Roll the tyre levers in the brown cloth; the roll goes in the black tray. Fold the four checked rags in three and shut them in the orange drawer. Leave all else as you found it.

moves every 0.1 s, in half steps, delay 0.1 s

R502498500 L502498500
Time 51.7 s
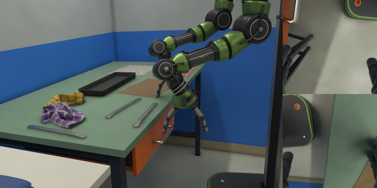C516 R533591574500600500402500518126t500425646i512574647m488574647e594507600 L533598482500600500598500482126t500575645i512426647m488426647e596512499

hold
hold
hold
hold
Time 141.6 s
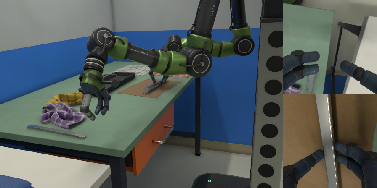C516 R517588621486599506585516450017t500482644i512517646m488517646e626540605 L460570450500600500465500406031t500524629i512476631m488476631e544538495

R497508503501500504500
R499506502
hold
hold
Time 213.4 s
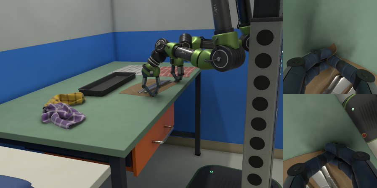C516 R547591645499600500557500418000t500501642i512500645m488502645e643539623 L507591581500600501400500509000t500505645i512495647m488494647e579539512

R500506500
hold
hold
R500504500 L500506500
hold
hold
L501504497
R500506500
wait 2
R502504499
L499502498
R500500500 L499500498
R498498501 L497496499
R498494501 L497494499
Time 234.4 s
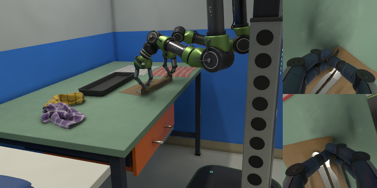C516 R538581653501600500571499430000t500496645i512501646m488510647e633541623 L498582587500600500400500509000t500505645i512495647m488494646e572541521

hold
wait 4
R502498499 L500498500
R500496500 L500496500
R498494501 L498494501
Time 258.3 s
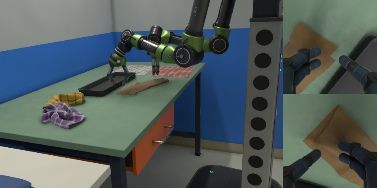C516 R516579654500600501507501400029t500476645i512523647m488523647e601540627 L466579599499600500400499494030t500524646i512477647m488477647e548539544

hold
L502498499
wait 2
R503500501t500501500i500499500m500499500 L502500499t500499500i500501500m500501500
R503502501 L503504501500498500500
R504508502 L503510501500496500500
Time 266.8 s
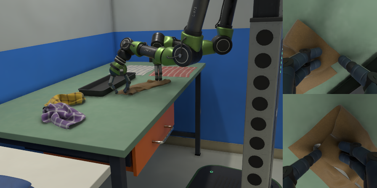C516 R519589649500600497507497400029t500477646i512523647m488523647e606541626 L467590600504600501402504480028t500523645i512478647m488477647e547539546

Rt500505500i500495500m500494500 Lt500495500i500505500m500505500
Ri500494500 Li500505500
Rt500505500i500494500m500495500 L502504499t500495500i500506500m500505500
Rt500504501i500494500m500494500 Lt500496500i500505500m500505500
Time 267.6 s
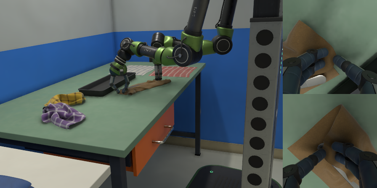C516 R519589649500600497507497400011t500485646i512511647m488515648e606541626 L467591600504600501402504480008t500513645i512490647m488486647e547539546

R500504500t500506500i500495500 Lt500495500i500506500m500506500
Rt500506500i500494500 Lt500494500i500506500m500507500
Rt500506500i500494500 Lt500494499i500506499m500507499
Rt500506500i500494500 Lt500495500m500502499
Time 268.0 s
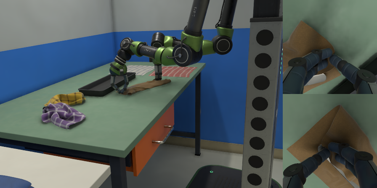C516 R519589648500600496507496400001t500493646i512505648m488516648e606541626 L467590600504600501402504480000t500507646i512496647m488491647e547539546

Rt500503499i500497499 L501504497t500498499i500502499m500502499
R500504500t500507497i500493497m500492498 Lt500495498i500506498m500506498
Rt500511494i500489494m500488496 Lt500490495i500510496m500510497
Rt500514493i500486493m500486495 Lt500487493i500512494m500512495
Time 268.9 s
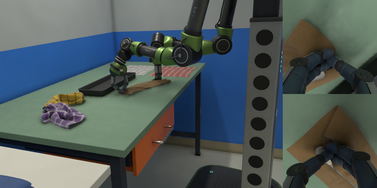C516 R519589648500600496507496400000t500498644i512503647m488510646e606541626 L467591600504600501402504480000t500503644i512498646m488496646e547539546

Ri500492496m500495498
Rt500506497i500491496m500494498
Rt500507497i500491496
Rt500508496i500490495m500493497
Rm500492497
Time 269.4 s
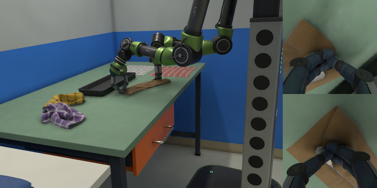C516 R519589648500600496507496400000t500498644i512503647m488510646e606541626 L467591600504600501402504480000t500503644i512498646m488496645e547539546

R500506500t500509495i500489495
Rt500506497i500492496m500495498
Rt500503499i500494498m500497499
hold
Ri500493497m500496499
Rt500504498
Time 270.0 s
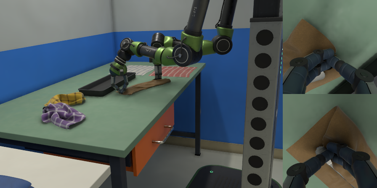C516 R519589648500600496507496400000t500498644i512503648m488511646e606541626 L467591600504600501402504480000t500503644i512498646m488496645e547539546

Rt500505498i500492496m500495498
Rt500506497i500491496m500494498
R502504499t500507497m500493498
Ri500490495m500493497
Rt500508496m500492497
Rt500509496i500489495 L502502499
R501502502m500491497
R501500502t500505497i500492496m500495498 L502498499
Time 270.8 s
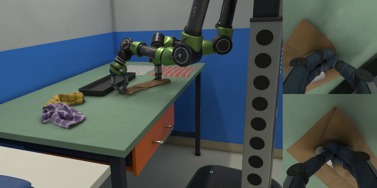C516 R519589648500600496507496400000t500498644i512502647m488510646e606541626 L467591600504600501402504480000t500503644i512498646m488496645e547539546

R500496500t500503499i500495498m500497499 L501494497
R502492499i500494498m500496499 L501488497
R502486499t500505498i500493497 L502484499
R502482499m500495498 L502480499
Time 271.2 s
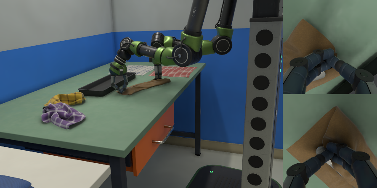C516 R519589648500600496507496400000t500498644i512503648m488510646e606541626 L467590600504600501402504480000t500503644i512498646m488496645e547539546

R502482499t500507497i500492496 L502480499
R502482499i500491495m500494497 L502478499
R500482500t500508496i500490495m500493497 L502478499t500490495
R500482500t500509495 L502480499
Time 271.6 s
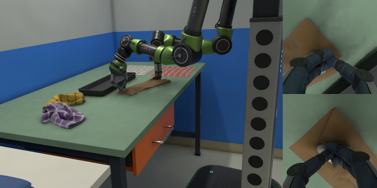C516 R519586648500600496507496400000t500498644i512502647m488510646e606541626 L467587600504600501402504480000t500503644i512498646m488497645e547539546

R502486499t500510495i500490495m500492497 L502484499
R503490501i500489495 L500488500t500493497i500505497m500504498
R503492501t500510495 L502490499
Lt500494497i500505497
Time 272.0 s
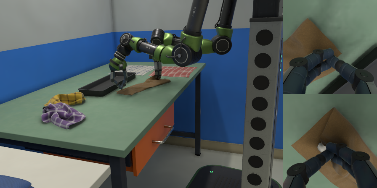C516 R519584648500600496507496400000t500498644i512502647m488509646e606541626 L467584600504600501402504480000t500503644i512498646m488496645e546539546

R502496499 Lt500498500i500502499m500501500
Lt500501500i500500499m500500501
hold
hold
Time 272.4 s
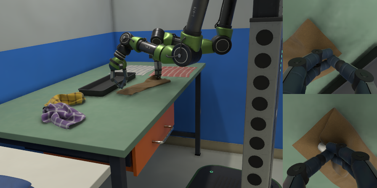C516 R519583649500600496507496400000t500499644i512502647m488509646e606541626 L467584600504600501402504480000t500505645i512496646m488495647e546539546

Lt500499499m500501499
Li500502500
Lt500498500m500501499
Lt500498500
hold
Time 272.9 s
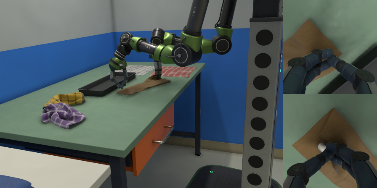C516 R519583648500600496507496400000t500499644i512502647m488509646e606541626 L467584600504600501402504480000t500504644i512496646m488495646e546539546

Lt500499499i500501499
hold
hold
Li500502499
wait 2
Lt500498500
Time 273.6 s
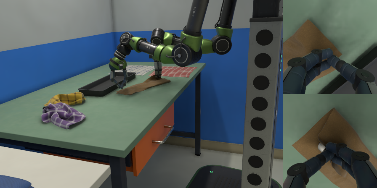C516 R519583648500600496507496400000t500499644i512502647m488508646e606541626 L467584600504600501402504480000t500504644i512496646m488495646e546539546

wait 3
Lt500499499
hold
hold
Li500501500
Lt500506501i500494501m500495501
Lt500517501i500484501m500485501
Lt500521501i500479500m500481500
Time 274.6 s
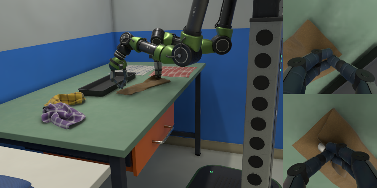C516 R519583648500600496507496400000t500499644i512502647m488508646e606541626 L467584600504600501402504480000t500505645i512495647m488494646e546539546

Lt500518500i500482500m500483500
Lt500510500
hold
hold
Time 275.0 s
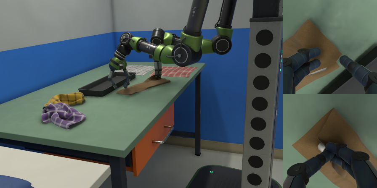C516 R519583648500600496507496400000t500499644i512502647m488508646e606541626 L467584600504600501402504480035t500527645i512474647m488475647e546539546

hold
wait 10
L502500499500502500500t500496500i500504500m500504500
L502502499500506500500t500494499i500505499m500505499
L503504498501512502500t500497500i500504500m500503500
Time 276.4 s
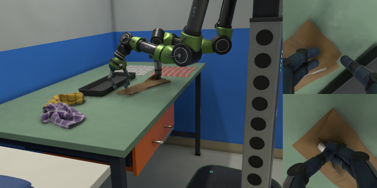C516 R519583648500600496507496400000t500499644i512502647m488508646e606541626 L467584600504600501402504481032t500525645i512475647m488476647e546539546

L503506498501518502500t500494499i500506499m500505499
L505510497501528502500t500501500i500501500m500500501
L505512497501534502500i500499500m500499500
L506514494499538503500
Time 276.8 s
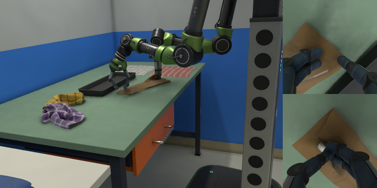C516 R519583648500600496507496400000t500499644i512502647m488508646e606541626 L467585600504600501400504492027t500523645i512479646m488478647e548539545

L506514494499540503500
L507514496501542502500
L507514496501540502500
L507514496500536500500
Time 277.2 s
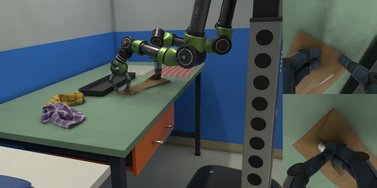C516 R519583648500600496507496400000t500499644i512502647m488508646e606541626 L468588599503600500401503514030t500524645i512477647m488477646e550540542

L506512494500530500500
L504508495500522500500
L503506498501514502500
L503504498500508500500m500499501
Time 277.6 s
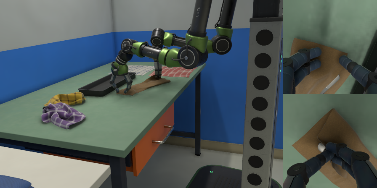C516 R519583648500600496507496400000t500499644i512502647m488508646e606541626 L469590598503600499405503530030t500524645i512477647m488478646e552540540

hold
hold
Lm500497502
Lm500496502
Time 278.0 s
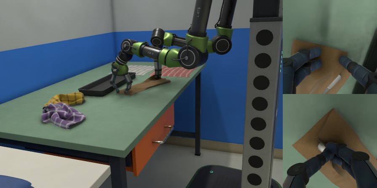C516 R519583649500600496507496400000t500499644i512502647m488508646e606541626 L469590599503600499406503533029t500524645i512477647m488479646e552540540

hold
Lm500495502
hold
Lm500495502
L503506498m500494502
Lm500498500
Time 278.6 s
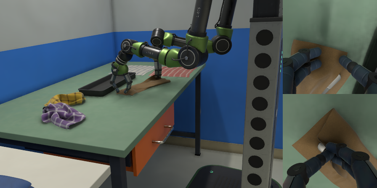C516 R519583649500600496507496400000t500499644i512502647m488508646e605541626 L469590598503600499406503533030t500524645i512477647m488477647e552540540

Lm500501499
L502502499
L502502499
L502502499m500501500
Lm500501500
Lt500499501
Lm500501500
Lm500502500
hold
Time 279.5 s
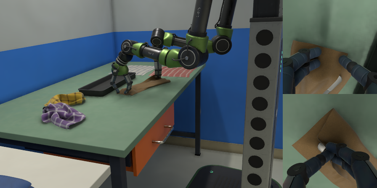C516 R519583648500600496507496400000t500499644i512502647m488508646e606541626 L469590598502600499406502533030t500524646i512477647m488477647e552540540

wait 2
Lt500497500i500502500m500502500
L502504499t500494500i500505500m500505500
hold
Lt500494500i500505500m500505500
Lt500495500i500505500m500505500
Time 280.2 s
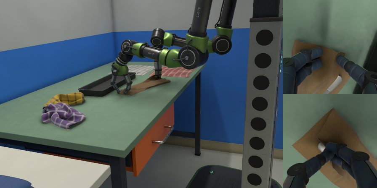C516 R519583648500600496507496400000t500499644i512502647m488508646e605541626 L469591598502600499406502533021t500519646i512481647m488481647e552540540

Lt500495500i500505500m500505500
L503506498t500495500i500505500m500505500
Lt500495500i500505500m500505500
L502504499t500495500i500505500m500505500
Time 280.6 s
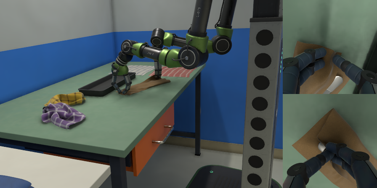C516 R519583648500600496507496400000t500499644i512502647m488508646e605541626 L469591598502600499406502533010t500512645i512486647m488485647e552540540

L502504499t500496500i500505500m500505500
Lt500496500i500505500m500505500
Lt500495500i500506500m500505500
Lt500495500i500506500m500505500
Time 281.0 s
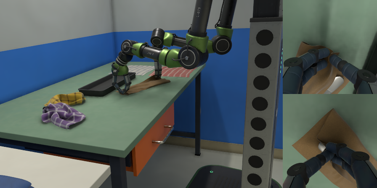C516 R519583648500600496507496400000t500499644i512502647m488508646e605541626 L469591598503600499406503533000t500508645i512491647m488489647e552540540

Lt500497500i500507499m500506500
Lt500500499i500505498m500506499
Lt500496498m500503498
L502504499t500490496i500509496m500507497
Lt500484493i500512494m500511495
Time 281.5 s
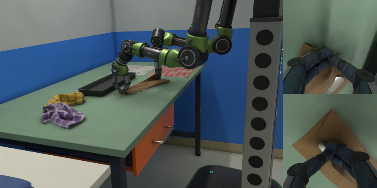C516 R519583648500600496507496400000t500499644i512502647m488508646e605541626 L469590598503600499406503533000t500507646i512494648m488492647e552540540

Lt500482491i500515493m500513494
L503504498
hold
hold
hold
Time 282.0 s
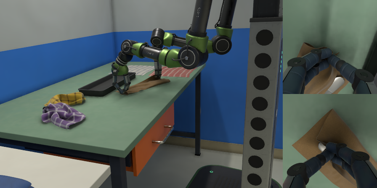C516 R519583648500600496507496400000t500499644i512502647m488508646e605541626 L469591598502600499406503533000t500505646i512495647m488493647e552540540

hold
hold
L503506498
hold
L503504498
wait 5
L502500499500500500500
L502502499
L502498499
L503494498
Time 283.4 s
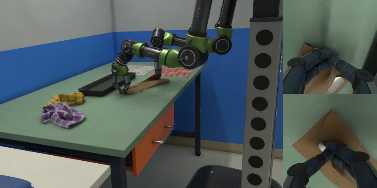C516 R519583648500600496507496400000t500499644i512502647m488508646e605541626 L469591598502600499406502533000t500505646i512495647m488493647e552540540

L503488498
L502482499
L502478499i500513494
L500476500
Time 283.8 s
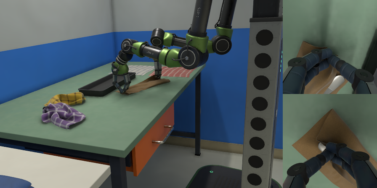C516 R519583648500600496507496400000t500499644i512502647m488508646e606541626 L469588598502600499406503533000t500505646i512496647m488493647e552540540

L502478499
L502478499
L502480499
L503482501
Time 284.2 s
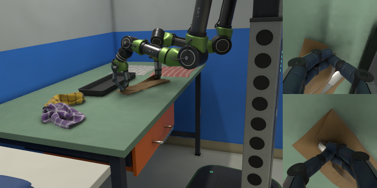C516 R519583648500600496507496400000t500499644i512502647m488508646e606541626 L469585598502600499406502533000t500505646i512496647m488493647e552540540

L503488501
L501492502
L500494500
hold
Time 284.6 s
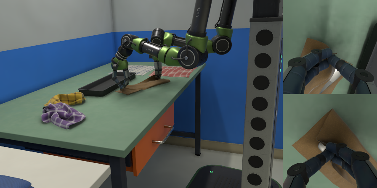C516 R519583648500600496507496400000t500499644i512502647m488508646e606541626 L469584598502600499406503533000t500505646i512496647m488493647e552540540

hold
hold
hold
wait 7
L503498498
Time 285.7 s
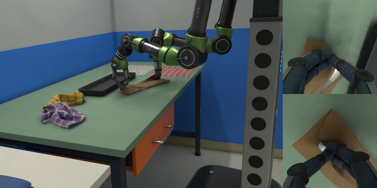C516 R519583648500600496507496400000t500499644i512502647m488508646e606541626 L469583598502600499406503533000t500505646i512496647m488493647e551540540

R503496501 L505496497500498500500
R505494501 L507492496
R509490504501498502500 L510490497501496502500
R514486504503496501500 L513486495499494503500
R515482505 L517484493499492503500
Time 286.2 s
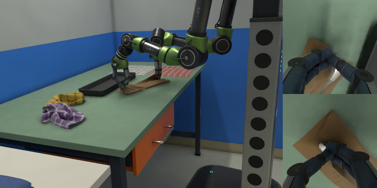C516 R520583649500600496507496400000t500499644i512502647m488508646e606541626 L469582598502600500405502532000t500505646i512496647m488493647e552540540

R516480504503494501500 L517480490501492502500
R517480506 L517480490501492502500
R517480506502494499500 L517480490500490500500
R516480507502494499500 L517480490498490501500
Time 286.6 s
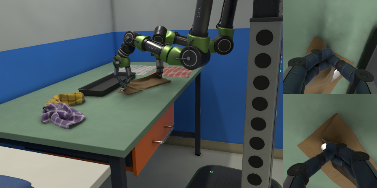C516 R522580650500600498510498401000t500499644i512502647m488508646e608541626 L472580597501600500404501528000t500505646i512495647m488493647e554541538

R516480507503494501500 L517480493498492501500
R516480507503496501500 L517480493501492502500
R515482505503496501500 L515482494501492502500
R514484504 L514484492
